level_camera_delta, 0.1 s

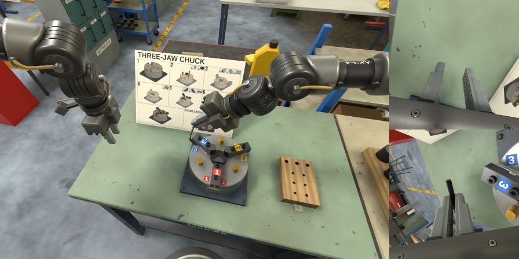R 6 447 380, -68 71 20, 68 71 -20, 6. L -253 475 353, 0 100 0, 7 0 100, 27. Base. Camera 648, 0 78 62, 100 0 0

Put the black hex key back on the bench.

R506500501500499499494 L499500500
